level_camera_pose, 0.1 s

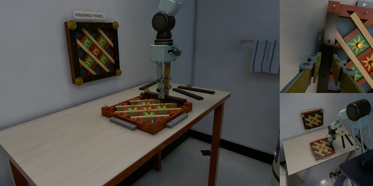R 111 294 955, 0 100 0, -66 0 -75, 29. Base. Camera 359, -1 29 96, 100 3 0
R528573489500600500434500425029 B500500500

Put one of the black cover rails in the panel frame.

R528576489500600500434500425002
